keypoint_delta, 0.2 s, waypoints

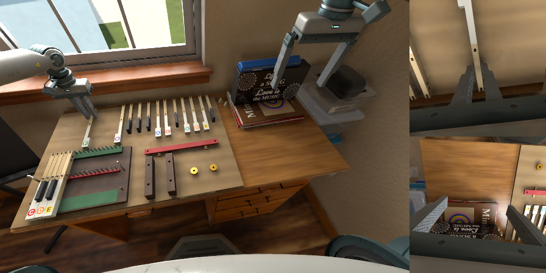R 269 295 420, 0 100 0, -100 0 -8, 128. L -497 539 527, 0 100 1, -98 0 -19, 19. Base. Camera 576, 0 79 61, 100 0 0

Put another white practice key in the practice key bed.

R500500500 L501500500510500502489500498 B500500500
